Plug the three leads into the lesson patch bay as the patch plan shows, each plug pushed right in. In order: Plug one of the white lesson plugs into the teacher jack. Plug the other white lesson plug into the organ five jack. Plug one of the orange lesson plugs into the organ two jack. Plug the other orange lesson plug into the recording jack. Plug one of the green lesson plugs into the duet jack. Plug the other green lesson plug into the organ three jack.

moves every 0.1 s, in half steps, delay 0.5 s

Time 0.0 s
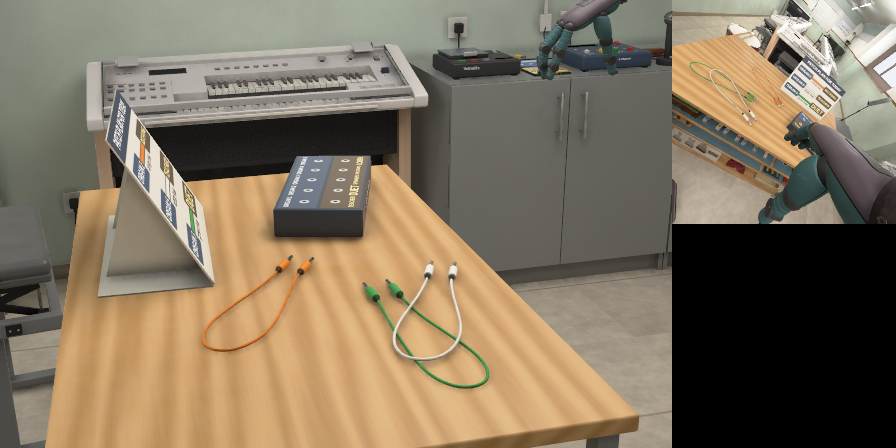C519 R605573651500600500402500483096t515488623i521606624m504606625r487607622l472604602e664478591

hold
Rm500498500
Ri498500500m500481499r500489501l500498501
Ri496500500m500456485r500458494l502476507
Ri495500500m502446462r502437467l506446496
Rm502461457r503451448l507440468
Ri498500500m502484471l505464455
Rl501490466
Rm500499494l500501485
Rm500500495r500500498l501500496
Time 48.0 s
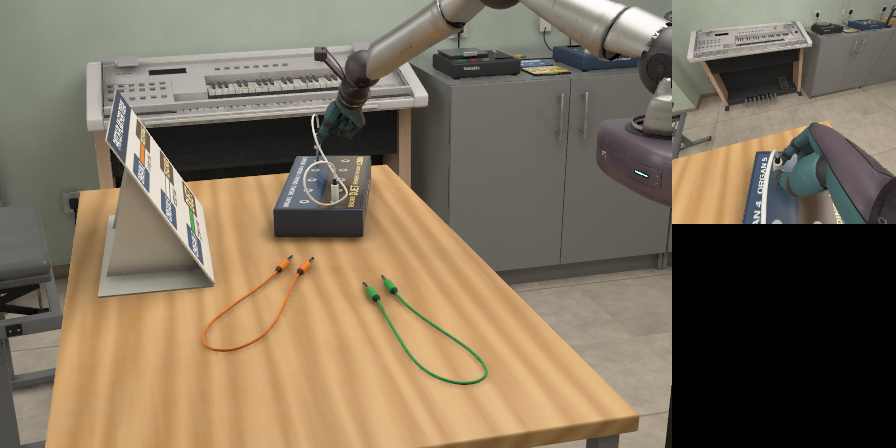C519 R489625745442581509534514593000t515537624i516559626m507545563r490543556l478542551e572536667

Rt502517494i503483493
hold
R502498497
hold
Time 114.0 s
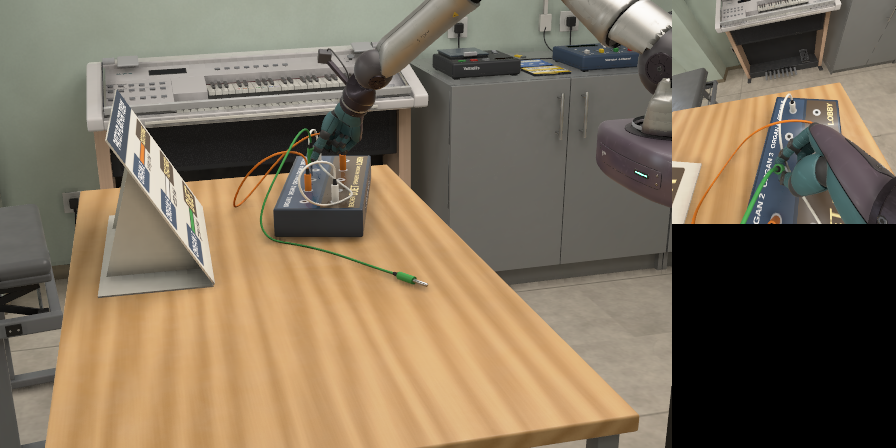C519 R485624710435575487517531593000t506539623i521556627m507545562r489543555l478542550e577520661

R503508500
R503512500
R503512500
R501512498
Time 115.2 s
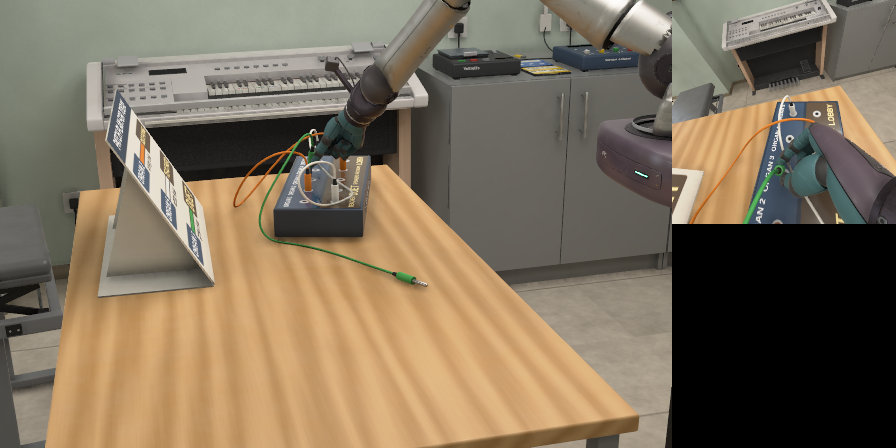C519 R485625710430571493517526595000t505536624i516555626m507545563r489543555l478542550e565520646

R502498497t514534485i507468483
R502496497t515537483i508465480
R504492495t516537483i507466480
R504488495t517529490i505474487m500500499
R505490494t508503500i499503502m500500499r500501499
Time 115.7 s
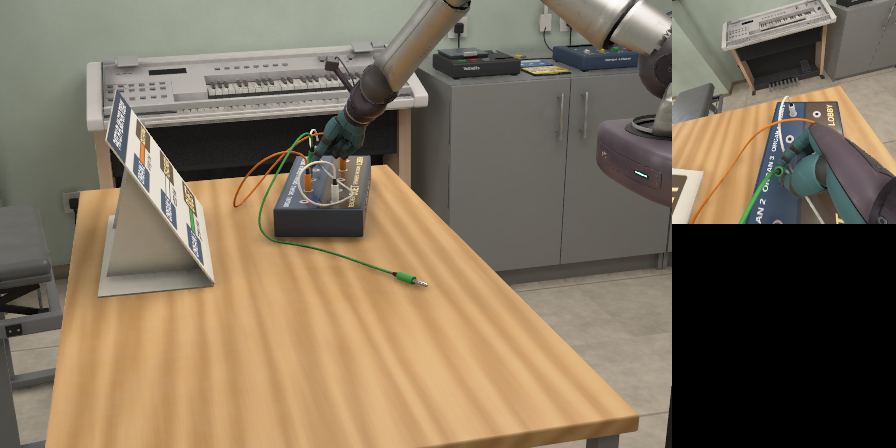C519 R485625710430571493517526595000t504536624i516554626m507545563r489543555l478542550e565520646

Rt508505499i500501501r500501500
Rt508510496i501495497
Rt509514493i502491494m500499500
Rt510516491i503488492
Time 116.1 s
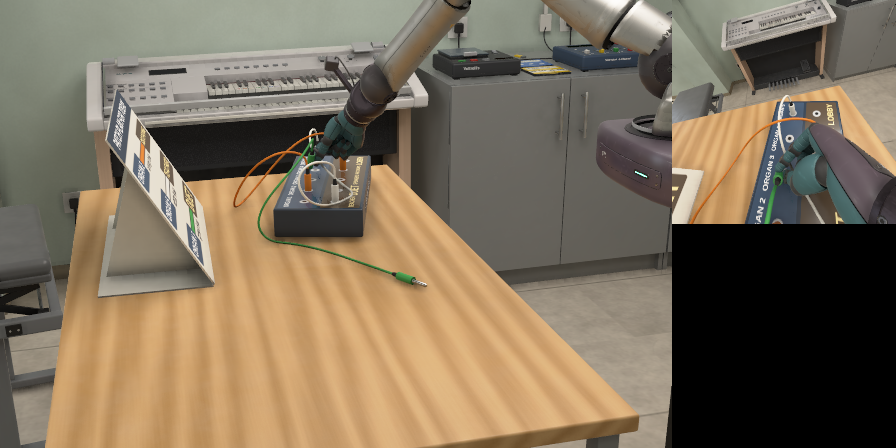C519 R485625710430571493517526595000t509555617i520532616m507546563r489543555l478542550e566519646

R501496498t510517490i503488491
R501484498t509509495i501496497m500499502r500499501l500499501
R503466500t507490503i498515505m500499504r500499504l501498505
R503442500504496498500t505475507i495530509m500497508r501496507l501497506
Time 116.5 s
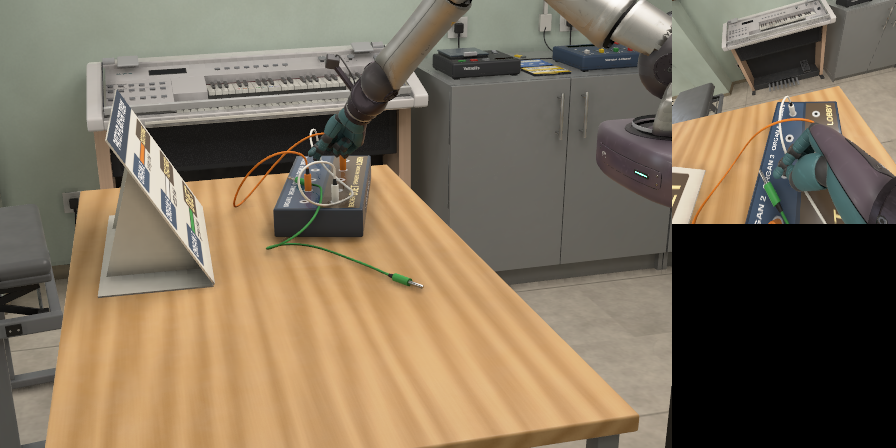C519 R486624709430571493517526595000t509554618i520534617m507546562r490544556l478542550e566519646

R501424498511490495500t505473507i495533509m500499506r500498505l501499506
R498424496523480489500t506477506i496528507m500500506
R494440495535470483500m500500505r500500502l500500503
R492460494541462478500r500499503
R490474493544458477500r500500502
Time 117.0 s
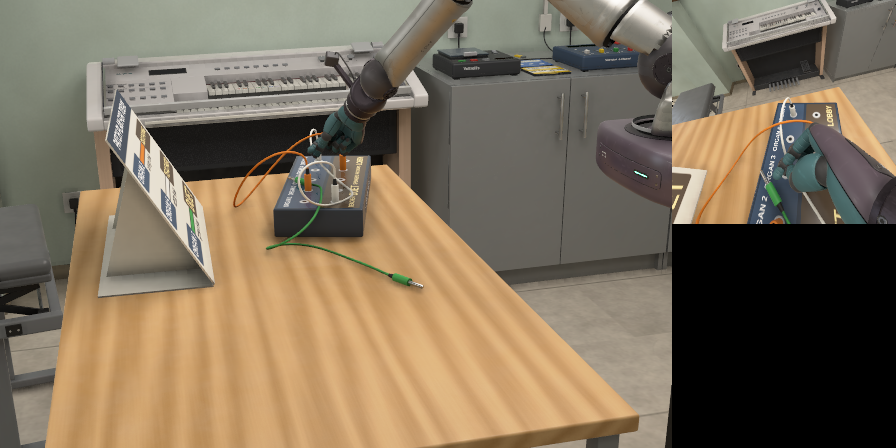C519 R486621709430571493517526595000t509552618i520536617m507545565r490542559l478540554e570516648

R492482494544460477500r500500502
R493488493544460480500
R492490494544462480500
R492492494544458480500
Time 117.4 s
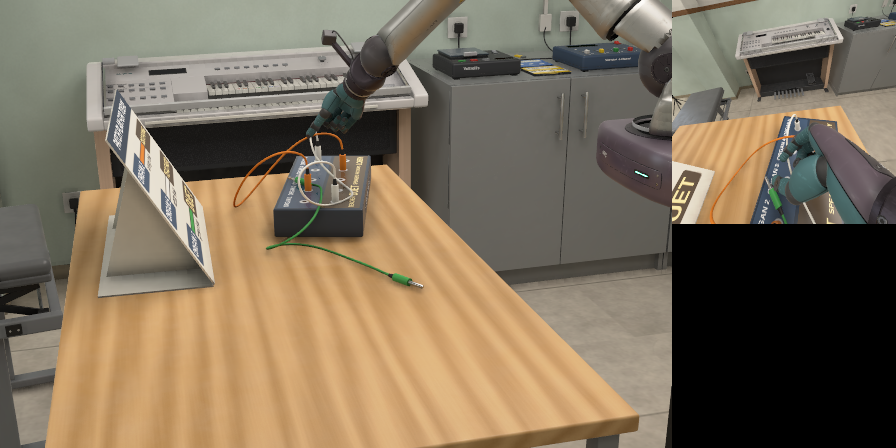C519 R485610709437577495506511599013t515527624i515567625m507543573r490540563l478539559e573510645

R489494492544456480500
R490498490546454481500
R491498491546454481500
R491498491546452481500
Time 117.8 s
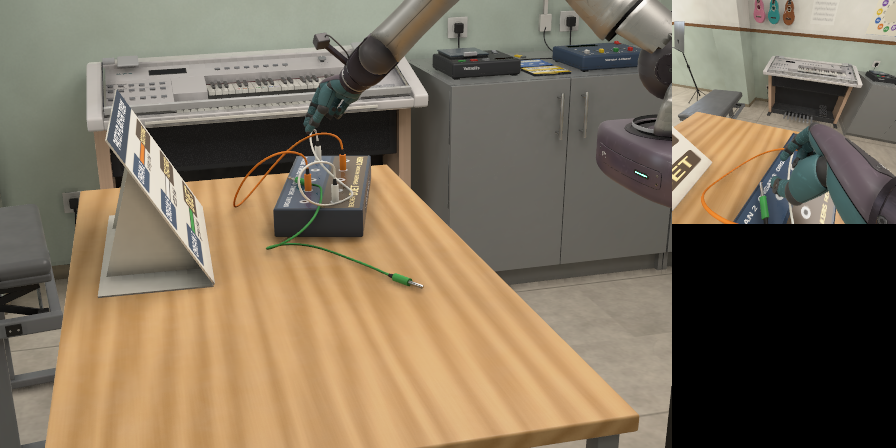C519 R484608708448586502481486597014t515526625i515567625m507543574r490540566l478539560e571510642

R493500490544452480500
R493502490544452480500
R494504488544452480500
R495504489544450480500
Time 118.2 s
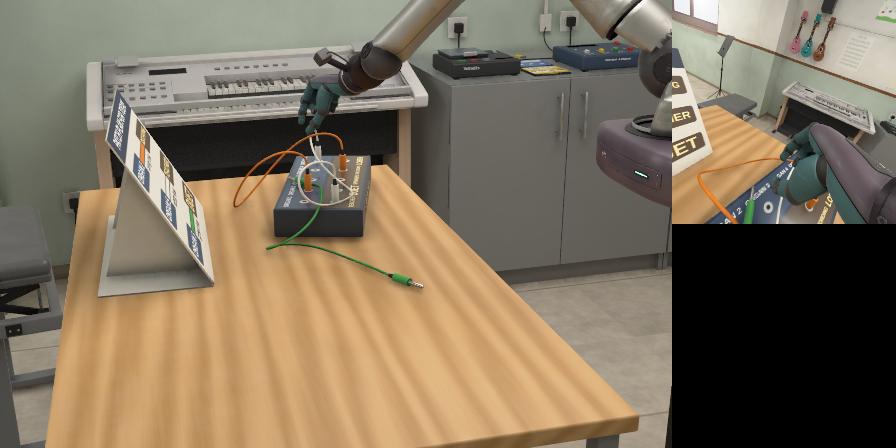C519 R482607708457589513455466582014t515526625i515567625m507543574r490540566l478539560e574510648

R497506488543450482500
R498506489541450481500
R498506486541450481500
R498506486540448479500e534518549
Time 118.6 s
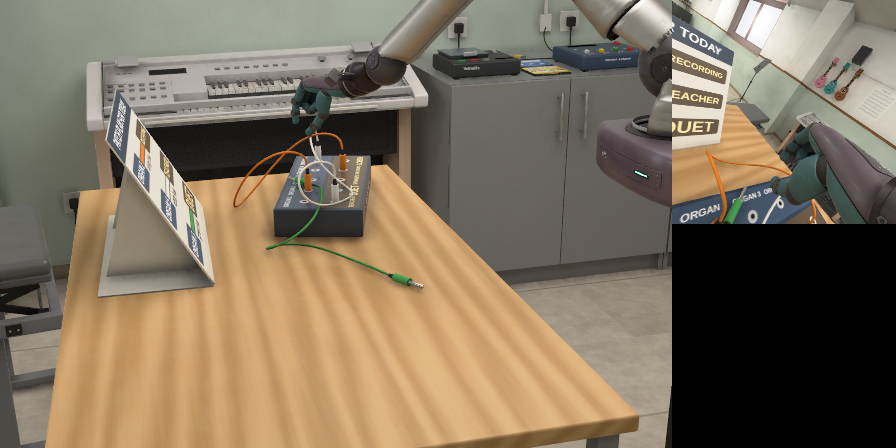C519 R481608707462589526430454555014t515526625i515567625m507543574r490540566l478539560e577512653

R501510486540448479500
R502510487538448478500
R502512487538448478500
R503516485536446477500
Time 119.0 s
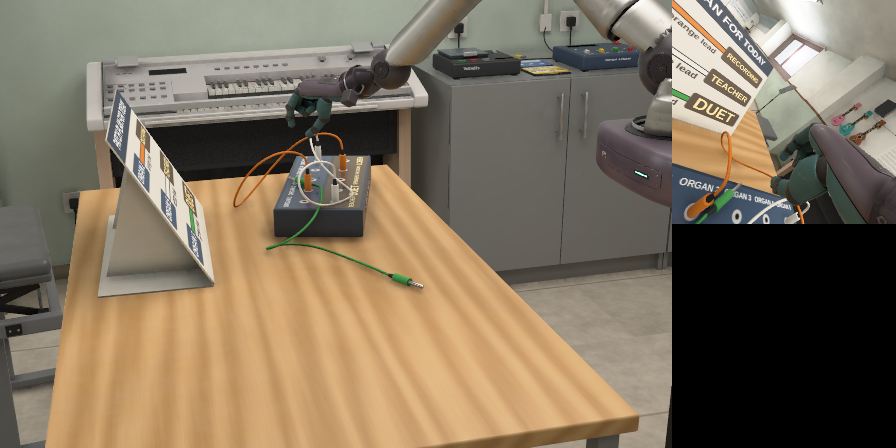C519 R480609705463585538413454519014t515526625i515567625m507543574r490540566l478539560e580514659

R503518485532450479500
R505516489527462483500
R505512494521472488500
R504506498519476491500e578638586
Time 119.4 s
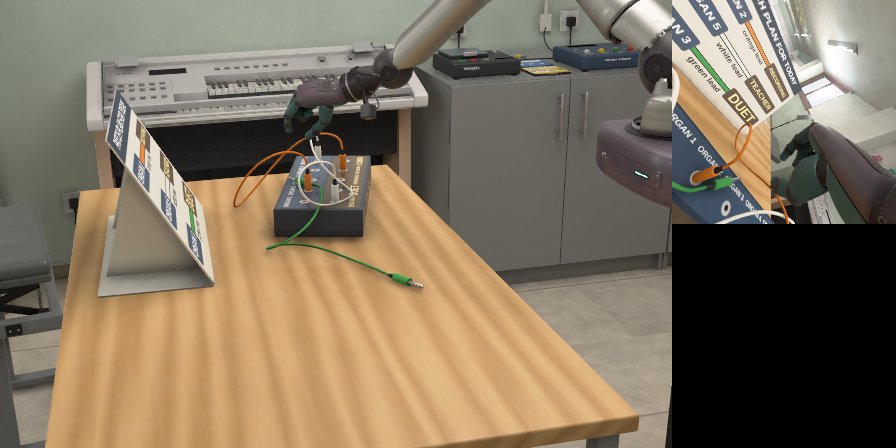C519 R479610703461580546408466481014t515526625i515567625m507543574r490540566l478539560e587517668

R506512499517476490500
R505518496518474488500
R504534491515474489500
R503546490510482493500
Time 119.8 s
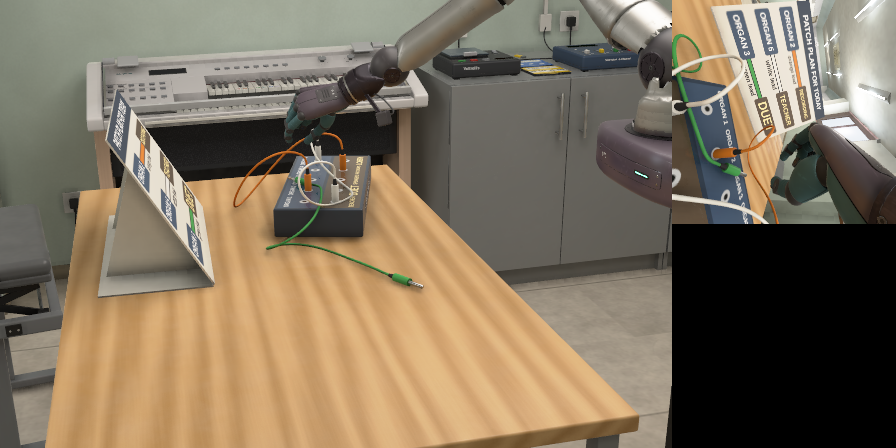C519 R479614701458576549414484452014t515526625i515567625m507543574r490540566l478539560e598531683

R502548494507490497500
R502540497504496498500
R502530497
R501518498
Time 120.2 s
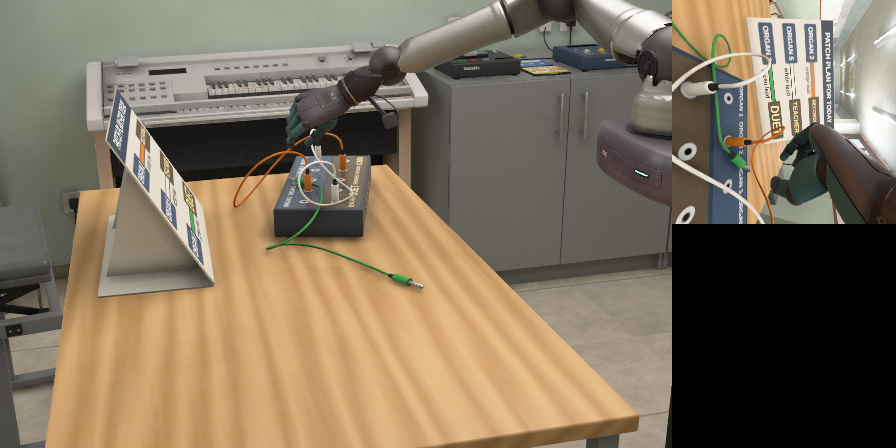C519 R480617701456574551421495439014t515526625i515567625m507543574r490540566l478539560e606550692

hold
R503504500i500499500
hold
hold
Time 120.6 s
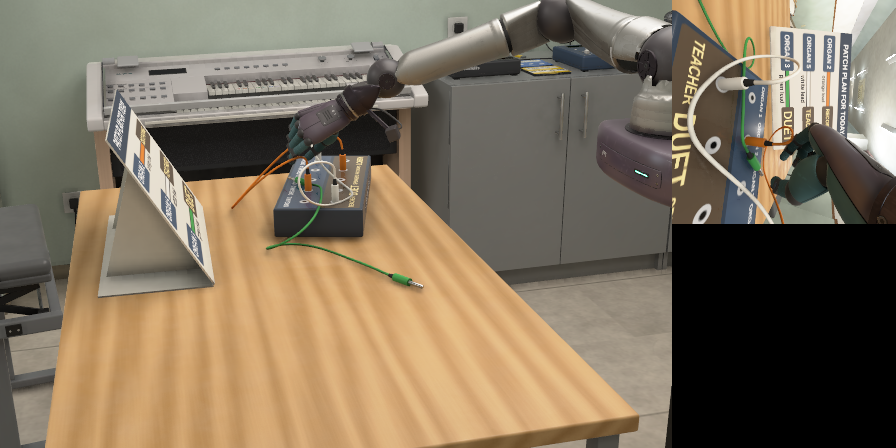C519 R480625701455573551425500434014t515526625i515568625m507543574r490540566l478539560e605556692

Ri500498500
hold
R503500500t500503500i500498500
R501504498t501509498i501492498m500500498r500500499l501500499
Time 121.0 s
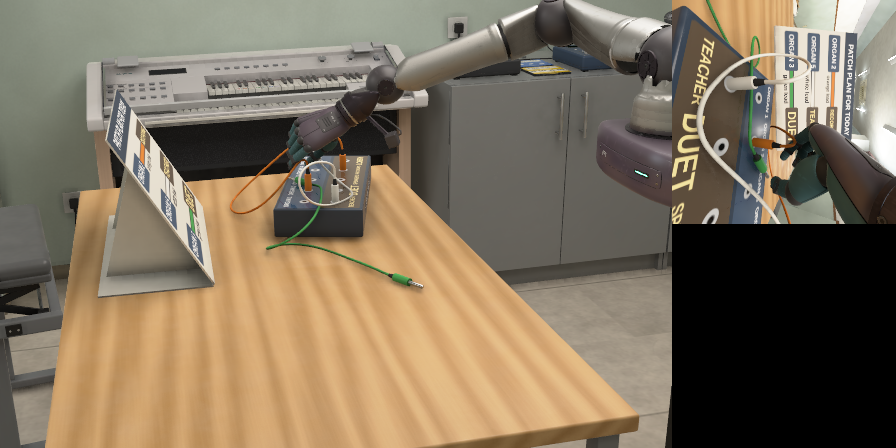C519 R479627701455573551425500434014t515526625i515568625m507543574r490540566l478539560e605557692

R501510498t500504499i500497499m499500500r500501500l501500500
R501512498t500499500i500500501r500500501
R503514500t500501500i500499500r500500501
R503512500t501509498i502491498m500500498r500500497l500500498
R503514500t500498501i500499500m500501500r500500499l499500500
R503514500r500500501l500500501
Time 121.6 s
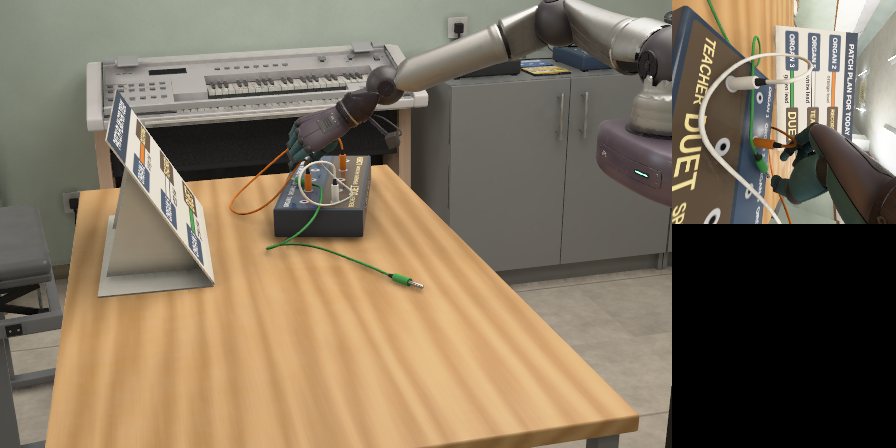C519 R479627701455573551425500434007t515532624i515564624m507543573r490540565l479539559e605557692

R503494500i499504501m500500502
hold
hold
hold
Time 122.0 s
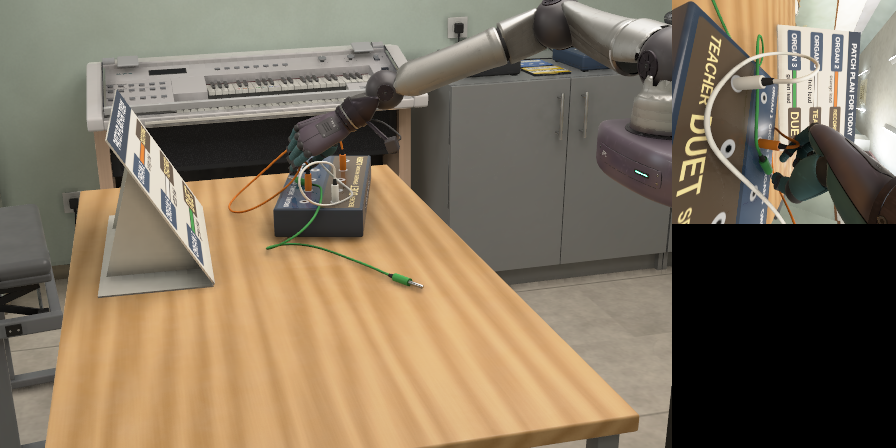C519 R479630701455573551425500434001t516536623i516561624m506543573r490540565l479539558e604558692

Ri500499500
Ri500498500
R503502500500502503500
R503510500
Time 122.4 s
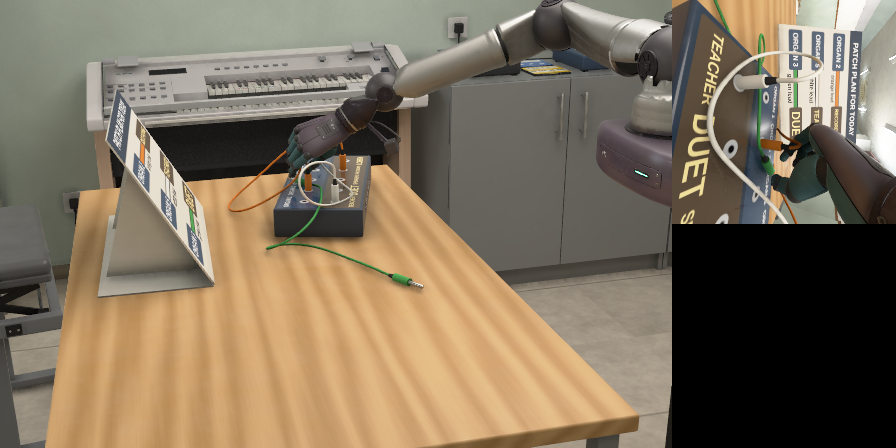C519 R479630701455573551425500434011t515529625i515566626m506543575r490540566l479539560e604558692

R502518501500504503500i500498500
R503524500
R503524500
R504522498
R503516500i500497499
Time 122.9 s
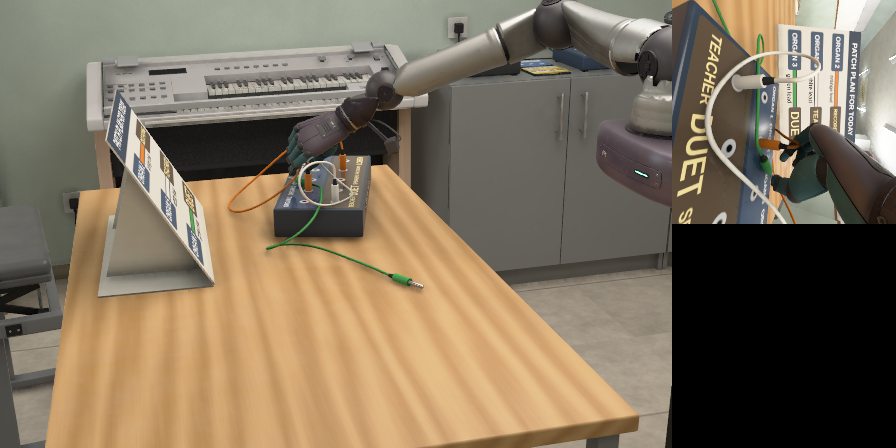C519 R479630701455573552424500435011t515529625i515566626m506543575r490540566l479539560e604557692

hold
hold
hold
Rt501506499i501496500
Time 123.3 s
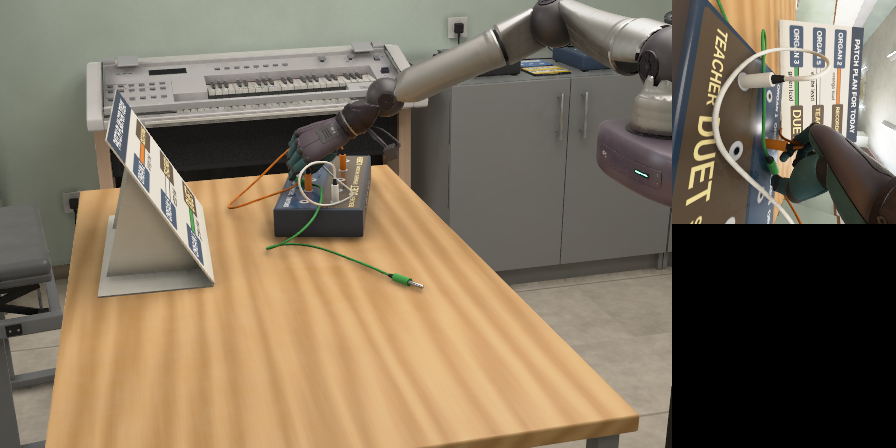C519 R479633701456573552423499436011t515529625i515566626m506543575r490540566l479539560e602558691

Rt501506500
Ri500496500
Rt500504500i500495500
Rt500505500i500495500
Rt501505499i501495499
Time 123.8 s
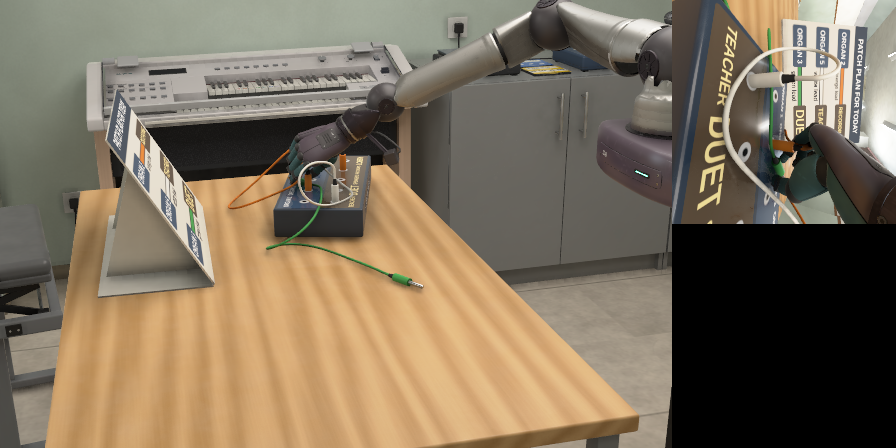C519 R479635701455573552423499436009t514529625i515563625m506543575r490540566l479539560e602558691

Rt502520493i503480493m500500497r500500498l500500498
Rt504533485i506468484r500500497
R503500500t505537481i508463480m500500497r500500497l501500497
R503496500m500500497r500500497
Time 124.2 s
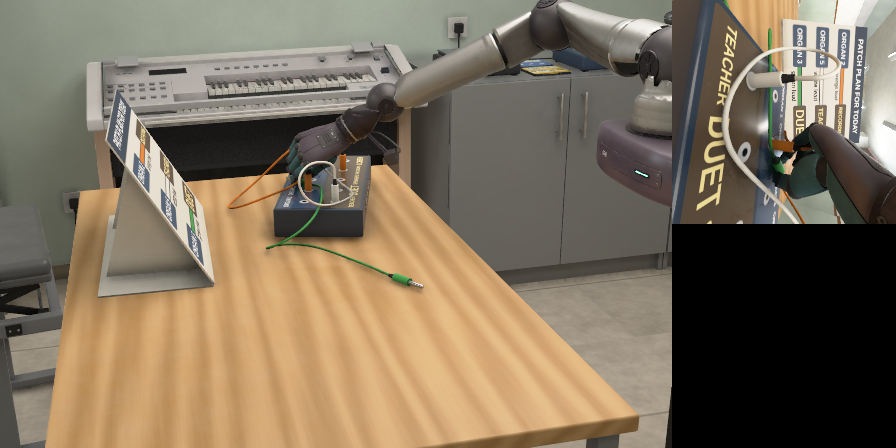C519 R479634701455573552423499436003t514534625i515561626m506543575r490540566l479539560e602558691

R503488500m500500497r500500497l501501497
R504472498m500500497r500500497
R504448498t505534482i507465481m500500497r500500497l500500498
R504422498500500500500t504528488i505471487m500500497r500500497l500500498
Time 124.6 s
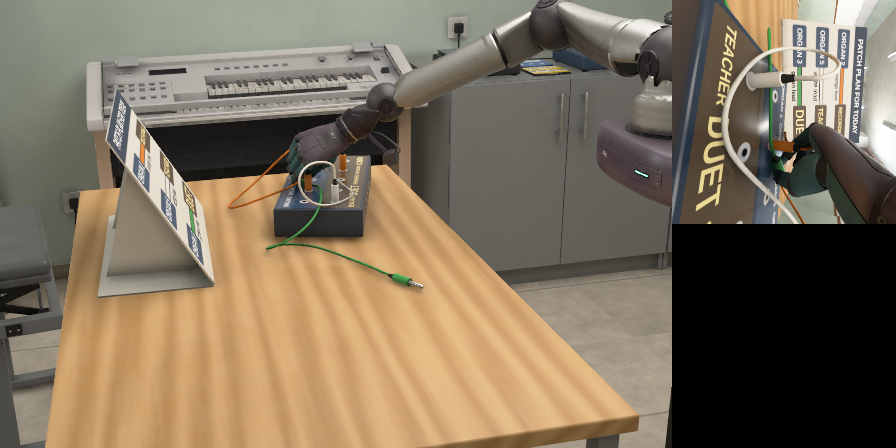C519 R479634701455573552423499436000t514537624i516559626m506543572r490540564l479539558e602558691

R506398495496504495500t505531485i506468484m500500497l500500498e514446498
R513378492486512485500t505534483i506465481m500500497r500501498l500501498
R521380488474522478500t505529487i505469485m500500497l500501498
R525402489462532475500t503521492i503477491r499501498
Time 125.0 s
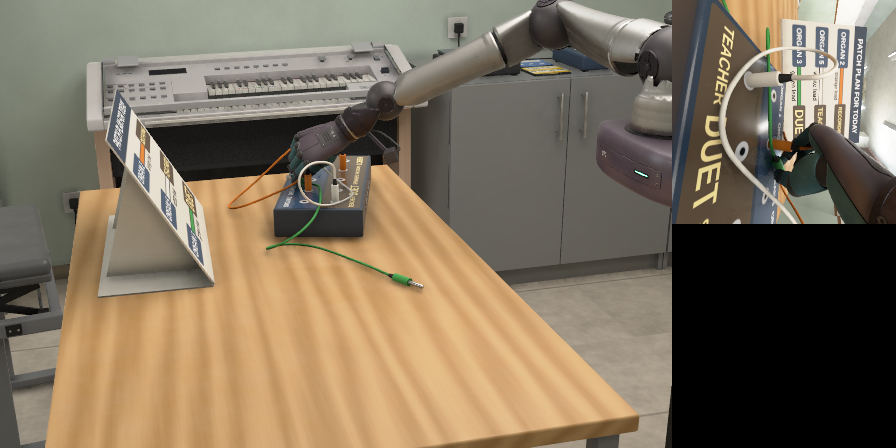C519 R479632701456573552423499436000t514538624i516559626m506544568r490540561l479540555e603556691

R528432488454540474500t503517494i503481493m500501498l500501499
R528458488449542478500r500501499
R528472488447544481500t503519493r500502499e499484494
R529484491446544486500e506498502
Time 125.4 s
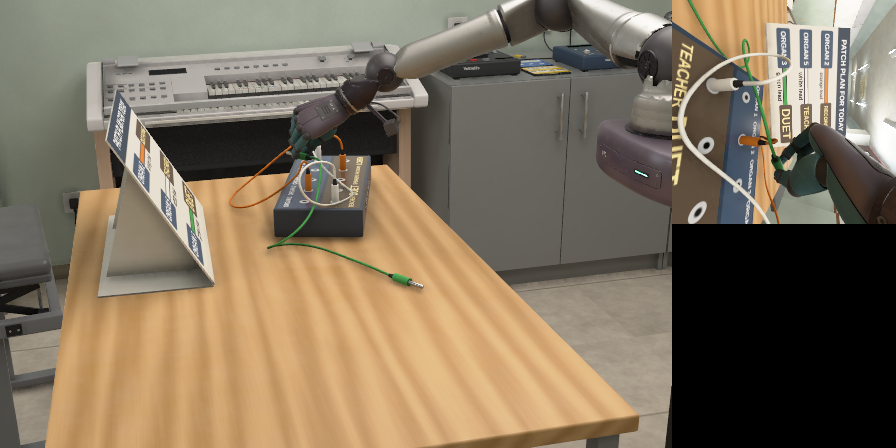C519 R480615701461577551421501439000t514538624i516560626m506544565r491541558l479540552e605544690

R527490493445544490500e511504505
R527496493445544495500e519508508
R526498494445544497500e523514512
R525502496444542499500
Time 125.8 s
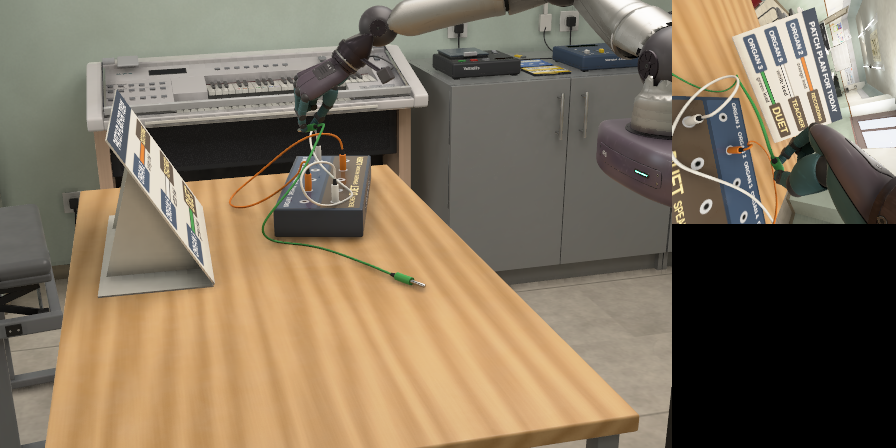C519 R486605698483593534409499459000t514537625i517559626m506545562r490542556l478541551e604536688

R525506496444542499500
R525512496443540501500
R525516496443540503500
R525520496444540506500
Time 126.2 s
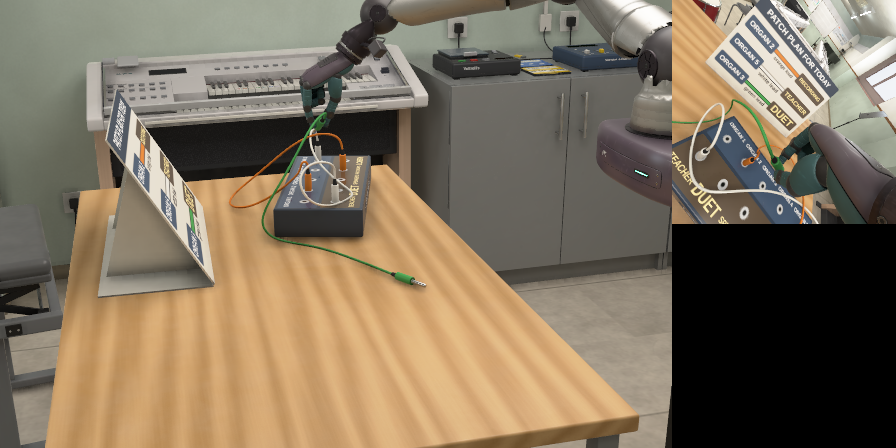C519 R491604696494600505401495485000t514537625i517559626m506545562r490543556l478542551e607537689

R522524496444540509500
R520528497447538508500
R518534498451536509500
R517542497460532508500t504519493e539558514
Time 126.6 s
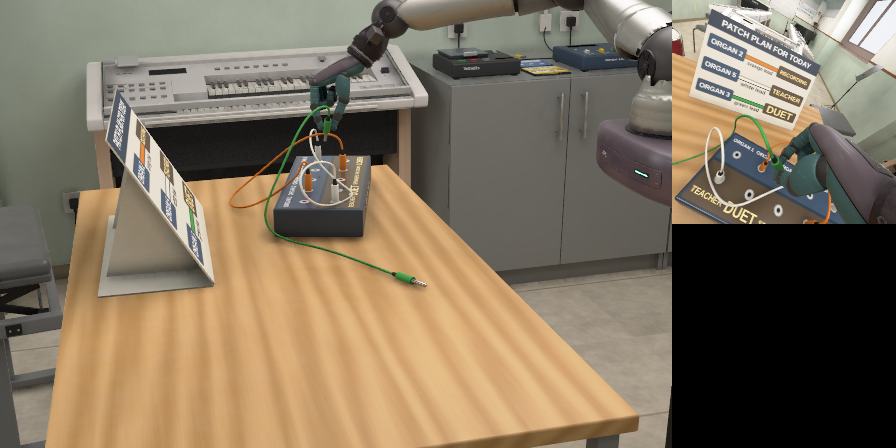C519 R494605694491596473401495512000t514537625i517559626m506545562r490543556l478542551e613542692

R514550498467526508500
R508554496478516506500
R505552496488508503500
R502544497
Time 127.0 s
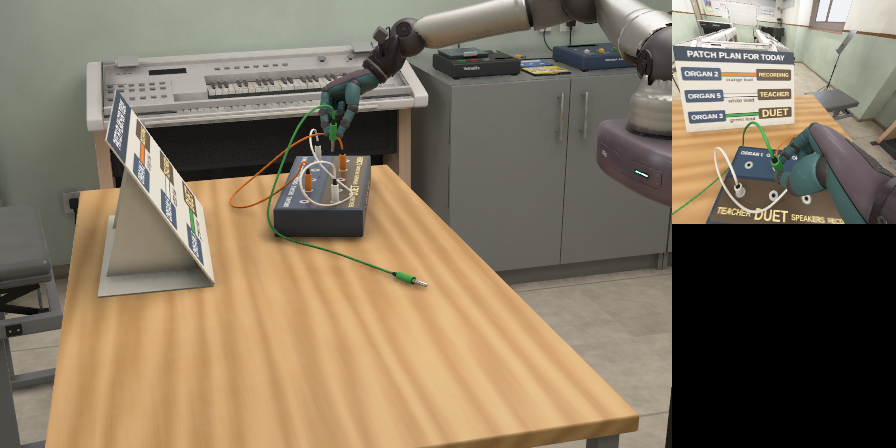C519 R497609693478582447407498536000t514537625i517559626m506545562r490543556l478542551e621550695

R501534498
R501522498
R501512498
hold
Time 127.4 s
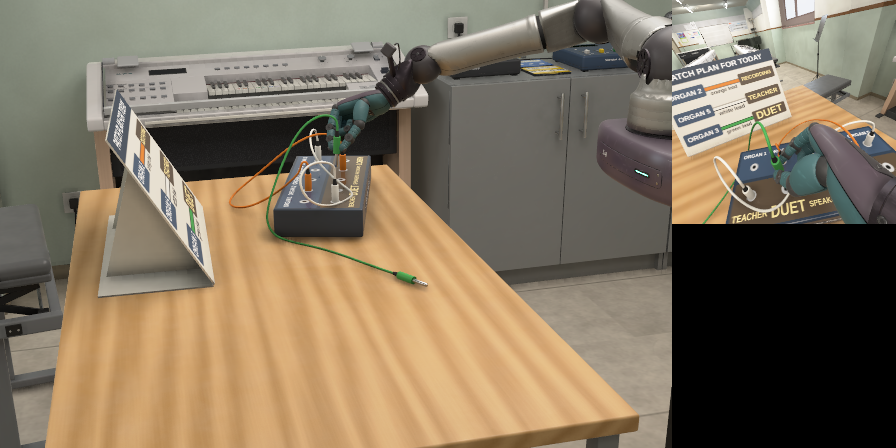C519 R499617692466569436413503549000t515537625i517559626m506545562r490543556l478542551e625560696

hold
hold
hold
hold
